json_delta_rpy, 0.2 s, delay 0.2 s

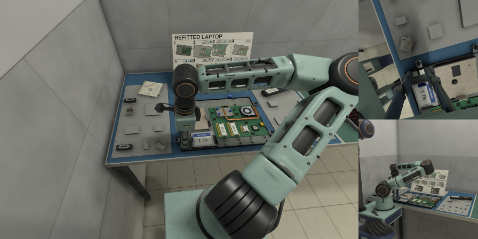R 296 79 885, 0 -1 -100, 100 -2 0, 40. Base. Head -6 52. Camera -5 127 1399, 61 -6 -79, -10 -99 0

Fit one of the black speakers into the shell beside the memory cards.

{"arm": {"position": {"x": 0.1, "y": 1.0, "z": 13.3}}}
